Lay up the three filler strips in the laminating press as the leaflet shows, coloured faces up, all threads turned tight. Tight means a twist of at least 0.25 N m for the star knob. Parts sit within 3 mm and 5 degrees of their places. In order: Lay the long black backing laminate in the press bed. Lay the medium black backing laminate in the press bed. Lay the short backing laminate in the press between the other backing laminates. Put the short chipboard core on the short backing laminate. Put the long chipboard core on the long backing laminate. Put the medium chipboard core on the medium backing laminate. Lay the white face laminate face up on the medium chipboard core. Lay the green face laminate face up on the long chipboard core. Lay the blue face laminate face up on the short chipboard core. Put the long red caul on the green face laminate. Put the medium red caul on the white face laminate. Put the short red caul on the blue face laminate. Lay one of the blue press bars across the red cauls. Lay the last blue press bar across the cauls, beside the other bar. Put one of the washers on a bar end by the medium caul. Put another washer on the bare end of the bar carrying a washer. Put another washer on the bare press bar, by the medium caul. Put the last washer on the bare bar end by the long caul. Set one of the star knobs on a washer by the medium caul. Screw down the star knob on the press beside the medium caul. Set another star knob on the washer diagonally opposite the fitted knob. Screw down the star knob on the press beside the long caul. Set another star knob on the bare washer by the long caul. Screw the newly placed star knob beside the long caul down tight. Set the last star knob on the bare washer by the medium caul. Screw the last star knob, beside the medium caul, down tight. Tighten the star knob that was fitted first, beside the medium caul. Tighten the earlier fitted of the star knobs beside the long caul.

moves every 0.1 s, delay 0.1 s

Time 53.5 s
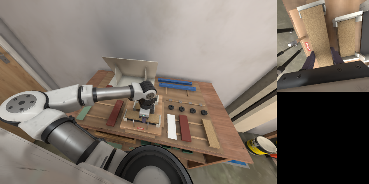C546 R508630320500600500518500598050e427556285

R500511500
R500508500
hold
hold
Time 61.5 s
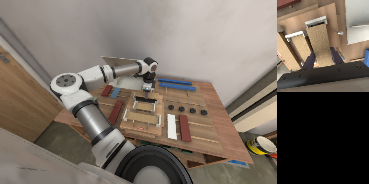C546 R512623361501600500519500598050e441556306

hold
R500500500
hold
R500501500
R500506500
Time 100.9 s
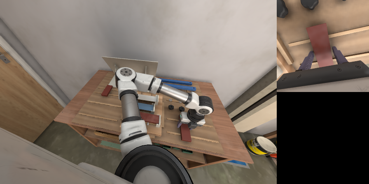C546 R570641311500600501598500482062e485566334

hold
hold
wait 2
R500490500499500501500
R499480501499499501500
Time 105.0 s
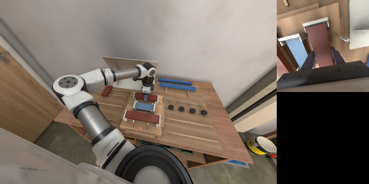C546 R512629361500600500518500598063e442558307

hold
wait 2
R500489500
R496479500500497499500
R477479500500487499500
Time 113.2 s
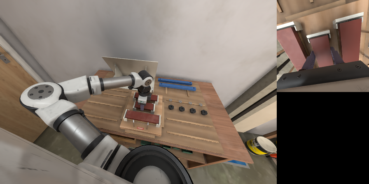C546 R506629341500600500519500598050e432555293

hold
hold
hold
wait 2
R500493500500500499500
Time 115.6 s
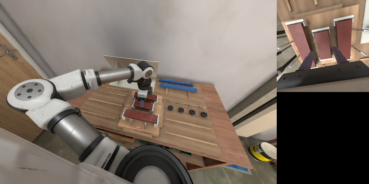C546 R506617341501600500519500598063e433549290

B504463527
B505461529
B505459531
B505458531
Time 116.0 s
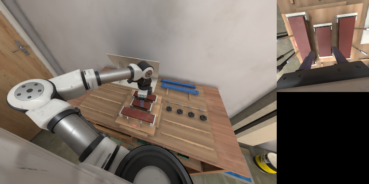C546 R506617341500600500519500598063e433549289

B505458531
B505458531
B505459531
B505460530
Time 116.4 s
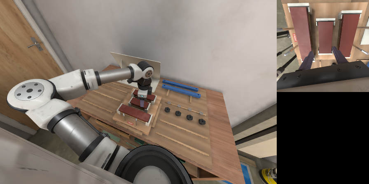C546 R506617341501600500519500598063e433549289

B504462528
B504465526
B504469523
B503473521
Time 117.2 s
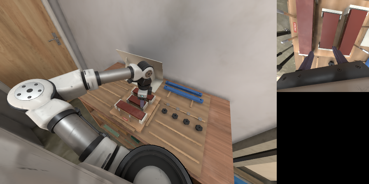C546 R506617341500600500519500598063e432549290

hold
hold
hold
hold
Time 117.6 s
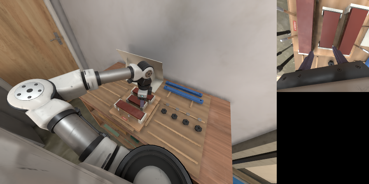C546 R506617341500600500519500598063e432549290

hold
R511501503500501500482
R524501507500503501500
R539502512500505501500
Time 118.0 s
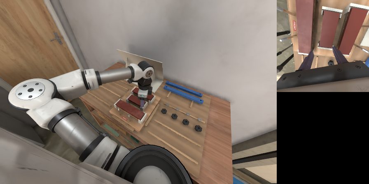C546 R509617342500600500520500598060e435549295

R551503515500506500500
R558504516500506500500
R560503517500506500500
R560503517501507500500
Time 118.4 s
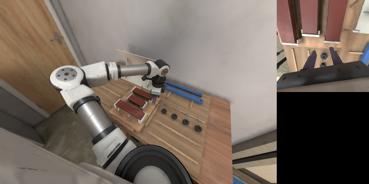C546 R532618349499600499529501596045e454549315

R560503517501507499500
R560504518500506499500
R560504518500507499500
R560504518501507500500
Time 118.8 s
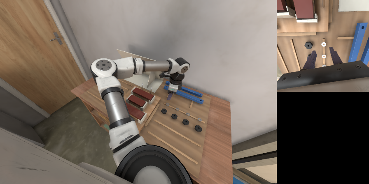C546 R558620357499600499538501592045e477553329

R560504517501507500500
R560504517501507499500
R558505518501506499500
R553505516501506499500
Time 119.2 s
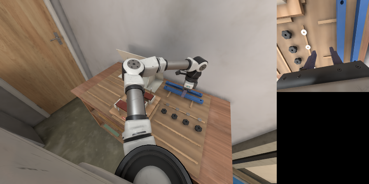C546 R584621365499600499548501588045e503558335

R546505514501505499500
R533505511501504499500
R520504507
R509502504500501500500
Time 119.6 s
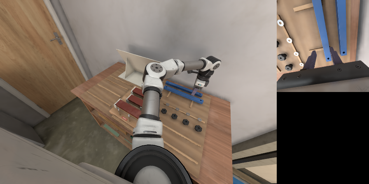C546 R601624370500600500553500585045e520561334

hold
hold
hold
R493503506501500499500
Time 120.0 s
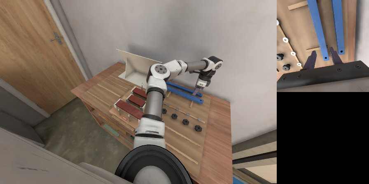C546 R603624371499600500554501584045e521562334

R484507511
R475512516
R472516518
R475519517
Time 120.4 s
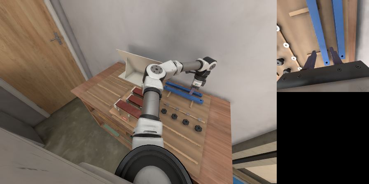C546 R595628376500600500554500584045e513564336

R481520513
R489521508
R496521503
R499517500
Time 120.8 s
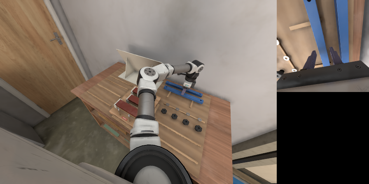C546 R588637381500600500554500584045e510569336

R500511500
hold
R500501500
hold
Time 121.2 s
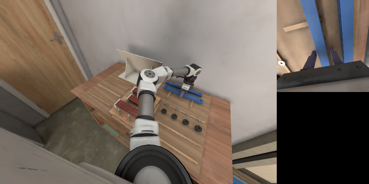C546 R588641381500600500554500584045e510570337

hold
R500500500500500500475
hold
hold
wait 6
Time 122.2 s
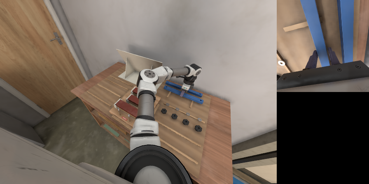C546 R588641381500600500554500584028e510570337

hold
R500491500
R500481500500499500500
R499465498500495500500
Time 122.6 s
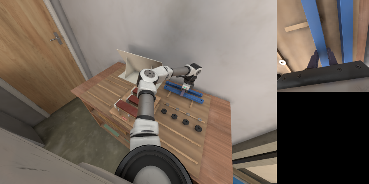C546 R587638380500600500553500585028e510568336

R494453494500489500500
R482450486500483500500
R470454478500479500500
R458463475500477500500
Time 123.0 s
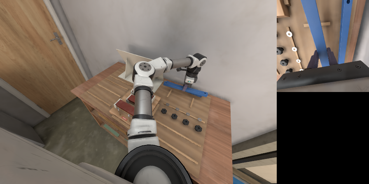C546 R580618375500600501532499595028e500556334

R450472474499476500500
R444480476499476500500
R442485480499476501500e443493481
R440488483499476501500e444500479
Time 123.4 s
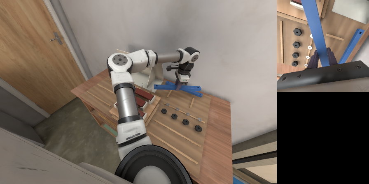C546 R557609364500600501495499600028e476548327

R439491486499476500500e446496473
R437493489500476500500e447498469
R437494491500476500500e450509470
R437497493499476500500
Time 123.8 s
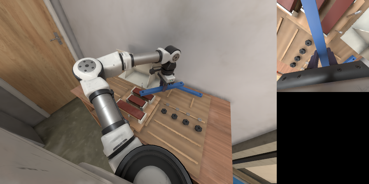C546 R531606359500600501460499592028e453549314

R437499495499476500500
R436501497500476500500
R438502499500477500500
R444504501499479500500
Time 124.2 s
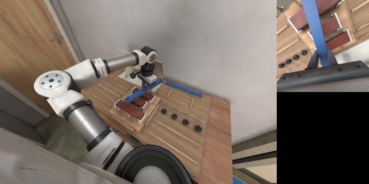C546 R503607357500600501430500571028e436550297

R453506502499482501500
R467508502500486501500
R480508501501491500500
R491504500
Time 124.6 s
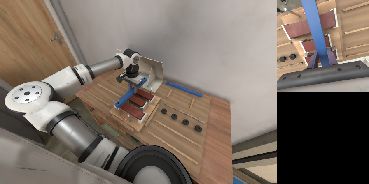C546 R488610357500600500416500554028e430551288

R497500500500499500500
hold
hold
hold
R500501499
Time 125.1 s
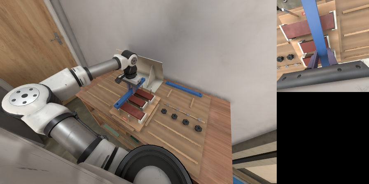C546 R487611357500600500416500554028e430551288

R499503498
R499504498499500500500
R500504499
R500504500
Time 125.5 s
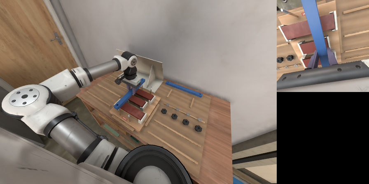C546 R487613357500600499416500554028e430552288

R500504500
R500503500
R500503500
R500504500
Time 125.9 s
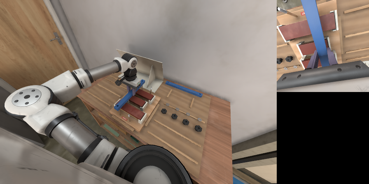C546 R487615357500600500416500554028e429553288

R500504500
R500503500
R500503500
R500503499
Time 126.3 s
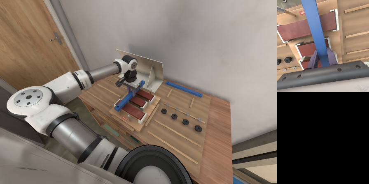C546 R487617357500600500416500554028e429554288

R500503499
R500502500
hold
hold
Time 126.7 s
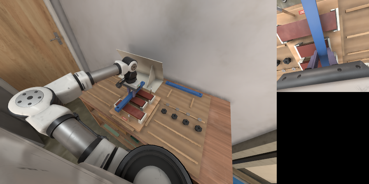C546 R487619357500600500416500554028e429555288

hold
R500499500
R500501500501500500500
R500503500
R500504499
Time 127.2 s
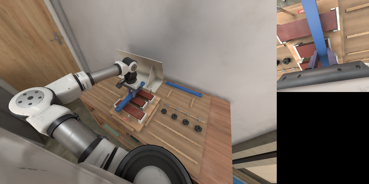C546 R487620357500600500416500554028e429555288

R500503500
R500503500
R500503500
R500503500
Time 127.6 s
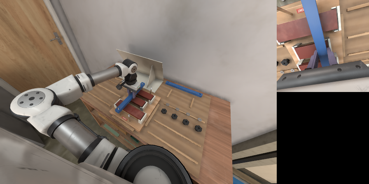C546 R487622357500600500416500554028e429556288

R500503500
R500504500
R500503499
hold
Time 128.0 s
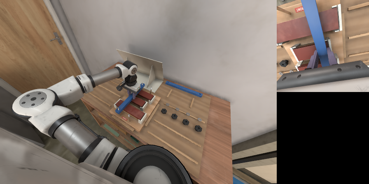C546 R487624357500600500416500554028e428557289

hold
R500500500500500500517
hold
hold
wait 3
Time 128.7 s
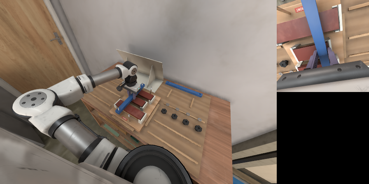C546 R487624357500600500416500554045e428557289

hold
hold
R500489500499500500500
R503478500499502500500
R519474501500508500500
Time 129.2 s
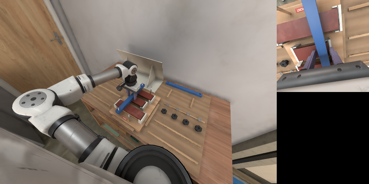C546 R487621357500600500416500554045e429555289

R538475502500515500500
R552482504499519500500
R558491506499521500500
R560497508500521500500
